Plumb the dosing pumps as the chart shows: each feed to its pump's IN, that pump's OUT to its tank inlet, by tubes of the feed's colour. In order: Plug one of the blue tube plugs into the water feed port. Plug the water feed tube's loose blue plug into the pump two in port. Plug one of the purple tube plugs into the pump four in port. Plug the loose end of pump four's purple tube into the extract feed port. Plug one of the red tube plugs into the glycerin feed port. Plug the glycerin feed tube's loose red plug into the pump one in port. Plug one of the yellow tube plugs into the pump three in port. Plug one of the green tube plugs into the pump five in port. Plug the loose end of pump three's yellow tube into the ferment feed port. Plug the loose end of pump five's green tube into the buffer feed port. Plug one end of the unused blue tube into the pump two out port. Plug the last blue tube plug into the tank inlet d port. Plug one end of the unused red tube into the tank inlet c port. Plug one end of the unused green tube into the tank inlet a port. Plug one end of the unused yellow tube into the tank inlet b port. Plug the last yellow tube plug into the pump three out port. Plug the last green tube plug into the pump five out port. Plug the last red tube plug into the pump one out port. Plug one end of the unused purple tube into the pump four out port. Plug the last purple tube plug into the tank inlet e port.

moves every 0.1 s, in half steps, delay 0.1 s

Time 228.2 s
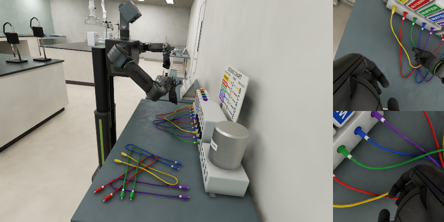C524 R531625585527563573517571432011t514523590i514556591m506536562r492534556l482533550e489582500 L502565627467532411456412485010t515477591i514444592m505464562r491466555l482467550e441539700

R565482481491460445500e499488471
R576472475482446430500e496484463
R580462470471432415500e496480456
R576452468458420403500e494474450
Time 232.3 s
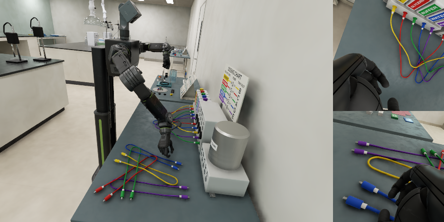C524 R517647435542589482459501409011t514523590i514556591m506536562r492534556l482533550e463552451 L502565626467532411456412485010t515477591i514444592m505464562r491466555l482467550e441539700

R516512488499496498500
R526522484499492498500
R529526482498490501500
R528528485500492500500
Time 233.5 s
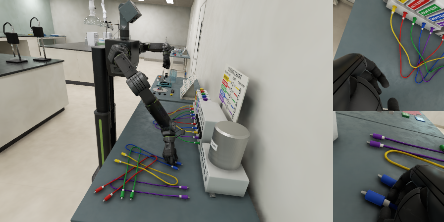C524 R525657432543589484465500406005t515526590i515552591m506536562r492534555l482533549e469559456 L502565626467532411456412485010t515477591i514444592m505464562r491466555l482467550e440539700

R497500500t500501499i500498499m500501500
Rt500500501i500499501
Rt500504501i500496501
Rt500504501
Rt500504500i501495500
Rt500504500i501495500
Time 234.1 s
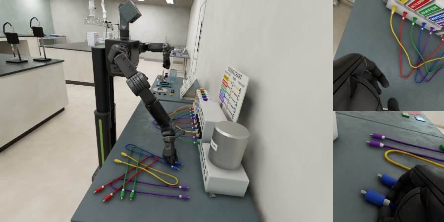C524 R525657432543589484465500406001t515529591i515549592m506537562r492534555l482533550e469560457 L502565626467532411456412485010t515477591i514444592m505464562r491466555l482467550e441539700

Ri501495500
Rt499504500i500495499
Rt499505499i500494498
Rt500504497i501495497
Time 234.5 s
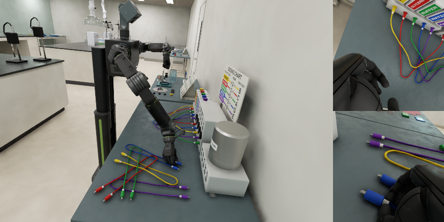C524 R525657432543589484465500406000t515531592i516546593m506537562r492534555l482533550e469560456 L502565626467532411456412485010t515477591i514444592m505464562r491466555l482467550e441539700

Rt501508495i502491494m500500498r500500498l500500498
Rt501513492i503487491m500500497l501500498
Rt501510495i502490494r500500497
Rt500506497i501493497m500500497l501500498
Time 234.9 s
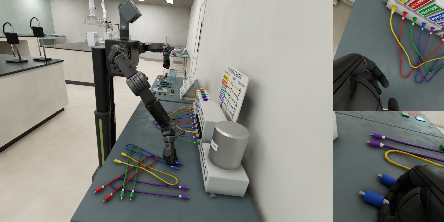C524 R525657431543589484465500406000t515531591i516545592m506537560r492534554l482533549e469560457 L502565626467532411456412485010t515477591i514444592m505464562r491466555l482467550e441539700

Rr500500498
Rm500500497r500500498l500500498
Ri501493496r500500498l500500498
R500492500m500500498r500500498
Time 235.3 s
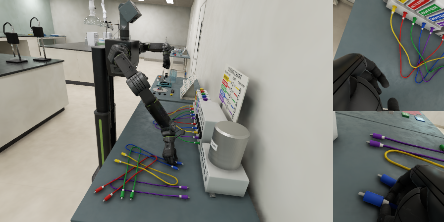C524 R525657431543589484465500406000t515531591i516545592m506537557r492534552l483533547e469560457 L502565626467532411456412485010t515477591i514444592m505464562r491466555l482467550e441539700

R498484501m500500498r500500498l500500498
R498470501m500500498r500500498
R497460500m500500498r500501498l500501498
R500450500m500501498
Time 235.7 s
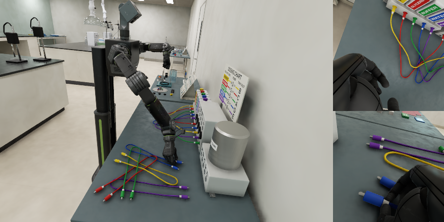C524 R525655432543589484465500406000t515531591i516545592m506537554r492534549l482533544e468558455 L502565626467532411456412485010t515477591i514444592m505464562r491466555l482467550e441539700

R497446500
R498460501r499501499l500501499
R498478501
hold
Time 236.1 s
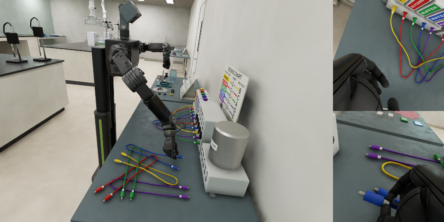C524 R525646432543589484465500406000t515531591i516545592m506538553r492535548l482534543e465553452 L502565626467532411456412485010t515477591i514444592m505464562r491466555l482467550e441539700

Rr500501499
hold
hold
R500476507
R501452519
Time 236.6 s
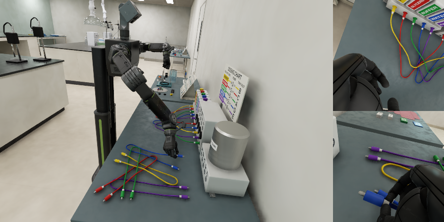C524 R525646432543589484465500406000t515531591i516545592m506538553r491536547l482535542e465553452 L502565626467532411456412485010t515477591i514444592m505464562r491466555l482467550e441539700

R506432547509496499500
R509426575518492497500t500507496
R515432600525488497500t501509495i502492495
R517442613529486496500t501510495i502491495
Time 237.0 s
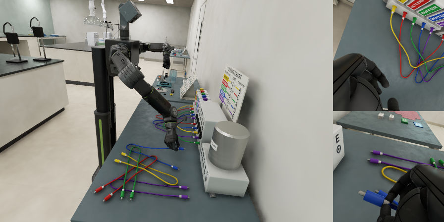C524 R526636438543589488466504406000t515531591i516545592m506538553r491536547l482535542e461548449 L502565626467532411456412485010t515477591i514444592m505464562r491466555l482467550e441539700

R518456622532486497500t501511494i502490494e504478499
R521462625535484497500t501512493i503489493
R519468627538484498500t501513492i503488492
R519472627538484498500
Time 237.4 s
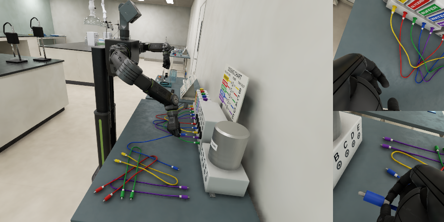C524 R529628459545589508474521406000t515531591i516544592m506538553r491536547l482535542e460544448 L502565626467532411456412485010t515477591i514444592m505464562r491466555l482467550e441539700

R520472628538482498500
R520474628539482499500t501513493
R523474629537482501500
R529476627537482501500e547494525
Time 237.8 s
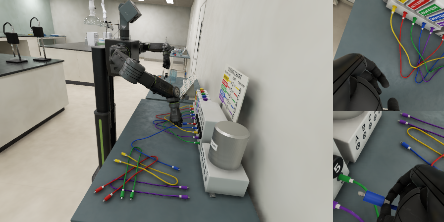C524 R533623481544584531483541411000t515531591i516544592m506538553r491536547l482535542e463543450 L502565626467532411456412485010t515477591i514444592m505464562r491466555l482467550e441539700

R538482625534482500500
R549488617530484501500
R556498595523488501500
R558506567516492501500
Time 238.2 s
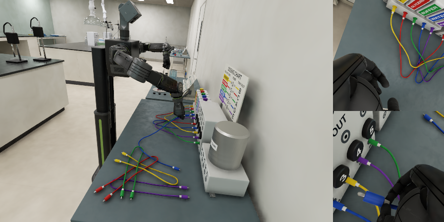C524 R539619503540576551492558419000t515531591i516544592m506538553r491536547l482535542e472543455 L502565626467532411456412485010t515477591i514444592m505464562r491466555l482467550e441539700

R551510537510496500500
R538512515
R522508504
Rt500509495i502491495
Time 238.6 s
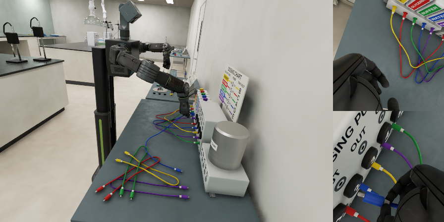C524 R548621512537573558494564423000t515531591i516544592m506538553r491536547l482535542e480545461 L502565627467532411456412485010t515477591i514444592m505464562r491466555l482467550e440539700

Rt500506497i501494497
hold
hold
hold
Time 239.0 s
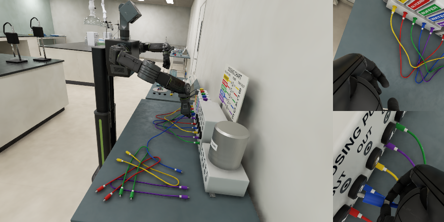C524 R549621512537572558494564424000t515531591i516545592m506538553r491536547l482535542e481545462 L502565626467532411456412485010t515477591i514444592m505464562r491466555l482467550e440539700

R507504495
R515508494
R521508495
R522504497
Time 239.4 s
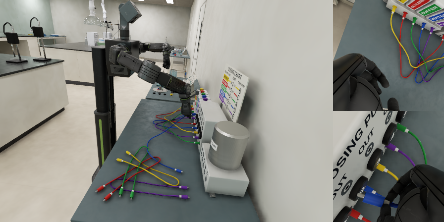C524 R550622512537572558494564424000t515531591i516545592m506538553r491536547l482535542e481546462 L502565626467532411456412485010t515477591i514444592m505464562r491466555l482467550e440539700

R520500498
R517498500
R514494502
R509490506
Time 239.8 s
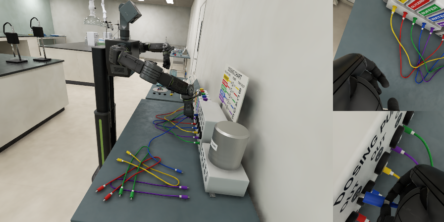C524 R554623512537572558494564424000t515531591i516545592m506538553r491536547l482535542e483546464 L502565626467532411456412485010t515477591i514444592m505464562r491466555l482467550e440539700

R510486507t501508496i502492496
R510484507t501509495i502491495
R511488505t501510495i501490494
Rt501511494i500490494
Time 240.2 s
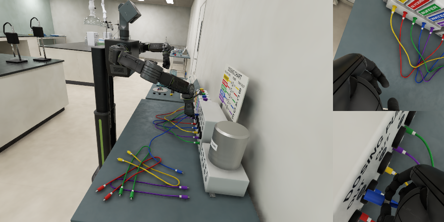C524 R555621513537573558494564424000t515531591i518544592m506538553r491536547l482535542e484546465 L502565626467532411456412485010t515477591i514444592m505464562r491466555l482467550e441539700

Rt502512494i502488493
Rt502512493
hold
hold
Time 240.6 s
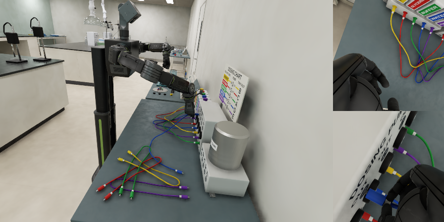C524 R556621513537573558494564424000t514532590i516544592m506538553r491536547l482535542e485546465 L502565626467532411456412485010t515477591i514444592m505464562r491466555l482467550e441539700

R510498500
R516496501
R522496499
R526496499
R528498497
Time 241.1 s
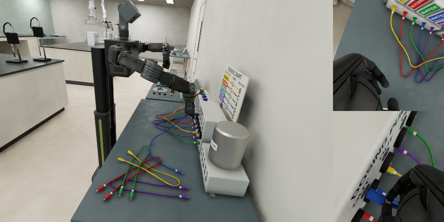C524 R556621513537573558494564424000t514532590i516545592m506538553r491536547l482535542e485546466 L502565626467532411455412485010t515477591i514444592m505464562r491466555l482467550e441539700

R525500497
hold
hold
hold
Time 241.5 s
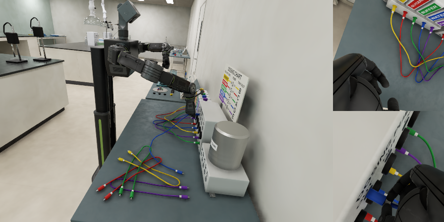C524 R557620513537573558494564423000t514532590i516545592m506538553r491536547l482535542e486546467 L501565627467532411455412485010t515477591i514444592m505464562r491466555l482467550e441539700

hold
R513498498
R504498499
R500498500i503488492
R496500501
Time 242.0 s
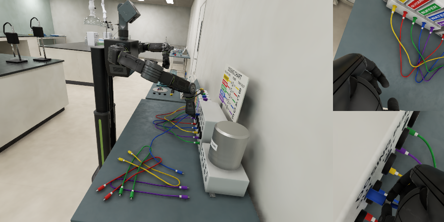C524 R557620513538572558494564424000t514532590i516545592m506538553r491536547l482535542e486546466 L501565627467532411455412485010t515477591i514444592m505464562r491466555l482467550e441539700

Rt501507495i501493495m500499502r500500501l500500501
R496498501t501498499i500504499m500498506r500499503l501499504
Rt500492500i499511500m499499508r500497506l501497505
Rt500491501i498512501r500498507l501498506
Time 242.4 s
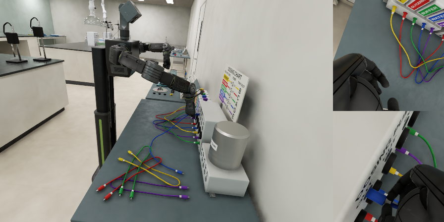C524 R557621513537572558494564424000t514532590i516545591m506537555r492535548l482535544e485546466 L503565626467532411456412485010t515477591i514444592m505464562r491466555l482467550e441539700

Rt500492501i499510500m500500504
Rt500497500i499503500m500500502
Rt500499500m500500502r500500501l500500501
Rr500500501
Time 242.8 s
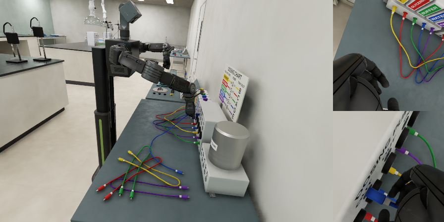C524 R557621513537572558494564424011t514523590i514557591m505536561r492533554l482533549e485546466 L502565627467532411456412485010t515477591i514444592m505464562r491466555l482467550e440539700

Ri500499500
R494498499
R475488496
R451478490
R426474469494502499500e453476455
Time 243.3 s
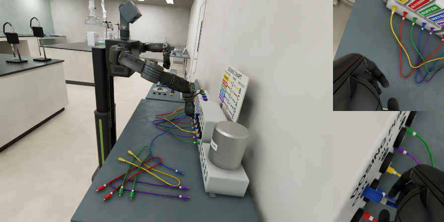C524 R555620513537573558494564424011t514523590i514556591m505536563r492533555l482532550e484545465 L503565627467532411456412485010t515477591i514444592m505464562r491466555l482467550e440539700

R412476445489506498500e436474445
R412488421483512500500e433480447
R422500404478514501500e431488451
R433512393476516500500e434498459
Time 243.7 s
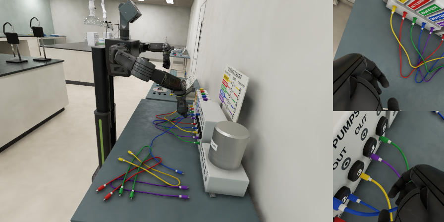C524 R541616503540576551491559420011t514523590i514556591m505536563r492533555l482532550e474542456 L502565626467532411456412485010t515477591i514444592m505464562r491466555l482467550e440539700

R443518386473516500500e438498465
R449524384471516501500
R452526382471518501500
R455526382470518502500
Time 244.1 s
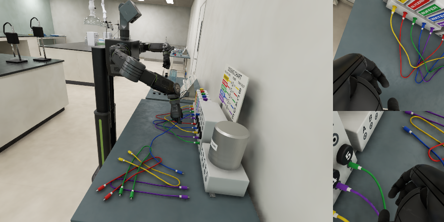C524 R532620483544583535483546413011t514523590i514556591m505536563r492533555l482532550e463541449 L502565626467532411456412485010t515477591i514444592m505464562r491466555l482467550e441539700

R458528383470518502500
R459528384470518502500
R461528383470518502500
R461530383471516504500
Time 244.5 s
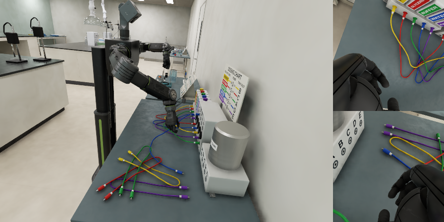C524 R525625462546587515473530408011t514523590i514556591m505536563r492533555l482532550e456542446 L502565626467532411456412485010t515477591i514444592m505464562r491466555l482467550e441539700

R461532383471516504500
R464536383472516505500e494508499
R466540384472514505500e504510502
R473548387475514506500e517516507
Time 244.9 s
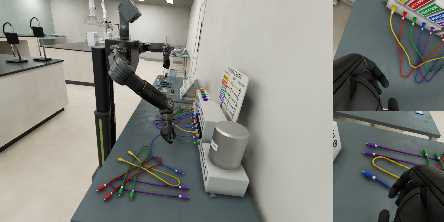C524 R519631442544589496464514408011t514523590i514556591m505536563r492533555l482532550e452544445 L502565626467532411456412485010t515477591i514444592m505464562r491466555l482467550e441539700

R478556393476512505500e525524511
R489558412482510503500e534530517
R497558434e538532519
R505548459
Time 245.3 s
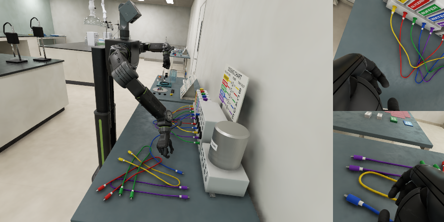C524 R516641424541589482458501409011t514523590i514556591m505536563r492533555l482532550e455548447 L502565626467532411456412485010t515477591i514444592m505464562r491466555l482467550e441539700

R507536478
R507520493
hold
hold
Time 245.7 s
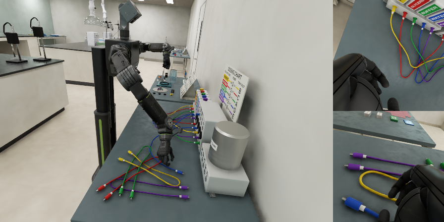C524 R517647419541589481458500409011t514523590i514556591m505536563r492533555l482532550e460552449 L502565626467532411456412485010t515477591i514444592m505464562r491466555l482467550e441539700

hold
hold
R507506495
R517514490
R528522487
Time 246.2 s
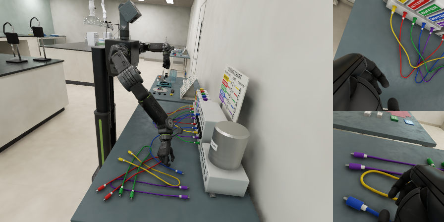C524 R518648419541589481458500409011t514523590i514556591m505536563r492533555l482532550e461552450 L502565626467532411456412485010t515477591i514444592m505464562r491466555l482467550e441539700

R532526487
R530526486
R523526488
R513524494
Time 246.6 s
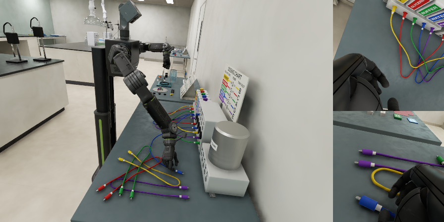C524 R523652416541589481457500410011t514523590i514556591m505536563r492533555l482532550e466557454 L502565626467532411456412485010t515477591i514444592m505464562r491466555l482467550e441539700

R503524498t500502500i500497500
R500518500i500498500
R497514500t501506498i501495498m500500498r500501498l500501499
Rt500501500i500499500m500501500r500501500l500501500
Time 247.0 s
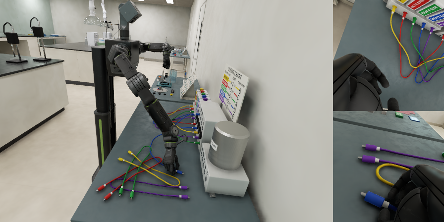C524 R525656416541589481458500409009t514524590i515555591m505536562r492533555l482532550e469561457 L502565626467532411456412485010t515477591i514444592m505464562r491466555l482467550e440539700

R498502501t500503499i501496499m500500499r500500499l500500499
Rt500499501i500501501m500500501r500500501l500500501
Rt500501500i500498500
Rt501504498i501495498m500500498r500500499l500500499
Rt500503501i500496501m500500501r500500501l501500500
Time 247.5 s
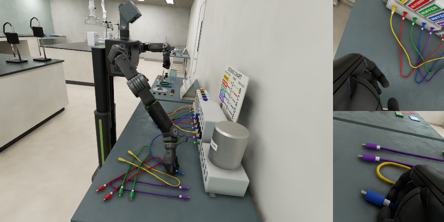C524 R525657416541589481457500409005t515527590i515552591m505536562r492534555l482533550e469562458 L502565626467532411456412485010t515477591i514444592m505464562r491466555l482467550e441539700

Rt500503501i500496501m500500501
R497500500t500502502i500497502r500500501
Rt500503500i501495500
Rt500503500i501495500
